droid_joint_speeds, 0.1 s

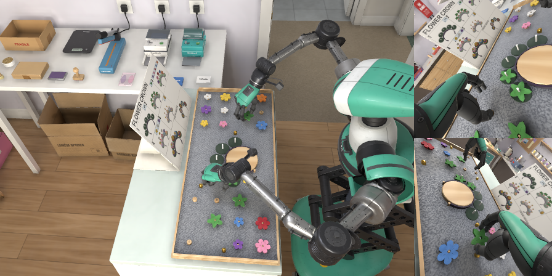R joints -37 112 56 118 104 -51 3, 499 -189 82, -1 0 -100, 74 68 0, 35, tips 15 23 124, 24 72 125, 6 74 125, -10 42 56, -22 41 51. L joints 112 53 -92 97 91 -59 9, 597 159 78, 0 0 -100, -81 59 0, 49, tips 14 -14 124, 24 -78 125, 6 -79 125, -10 -40 66, -22 -39 60. Torso joints 177. Base. Camera 515 883 1190, 10 -64 -76, -99 -9 -5

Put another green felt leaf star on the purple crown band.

[-0.31, 0.81, 0.15, -0.58, 0.30, 0.29, -0.21, 0.78, 0.000, 0.000, 0.000, 0.000, 0.000, 0.000, -0.001, -0.015, -0.003, 0.004, 0.017, -0.008, 0.000, 0.000, 0.000, -0.24, 0.30, 0.29, -0.44, 0.74, -0.28, -1.55, 0.49, 0.000, 0.000, 0.000, 0.000, 0.000, 0.000, 0.000, 0.000, 0.000, 0.000, 0.000, 0.000, 0.000, 0.000, 0.000, 0.000, 0.000, 0.000, 0.00]
